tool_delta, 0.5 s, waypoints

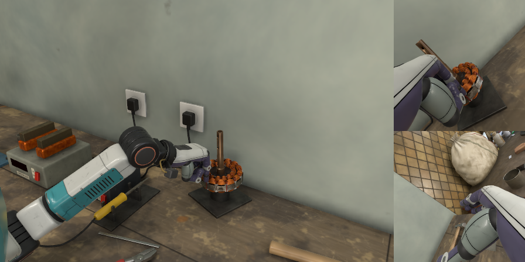R 185 356 223, 25 9 96, 96 11 -26, 93, tips 15 -10 122, 21 103 119, 4 105 123, -13 105 119, -28 101 98. L 24 489 737, 32 93 18, -72 37 -59, 0, tips 21 -45 80, 18 -51 119, 6 -36 87, -9 -31 78, -20 -33 71. Camera 586, 0 43 90, 100 -1 0

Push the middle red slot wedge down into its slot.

R500500502500500500500 L493493484496503507500t499500500i500502499m501500500r500500500l500500500
